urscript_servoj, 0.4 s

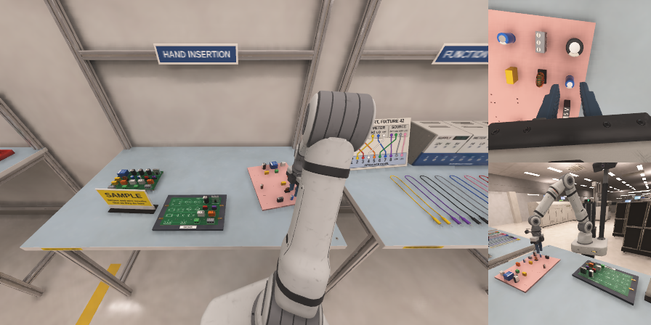R joints 35 23 115 0 43 -131, 444 -266 68, 0 0 -100, -99 -11 0, 30. Torso joints 474. Base. Head -17 38. Camera 6 124 658, 75 -24 -61, -30 -95 0
servoj([0.6043, 0.3949, 2.0040, -0.0004, 0.7426, -2.2802])
rq_move(186)
set_torso([0.474])
set_base([0.000, 0.000, 0.0000])
set_head([-0.3037, 0.6597])

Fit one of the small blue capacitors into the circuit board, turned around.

servoj([0.6028, 0.4051, 2.0099, -0.0050, 0.7234, -2.2731])
set_base([0.000, 0.000, -0.0003])
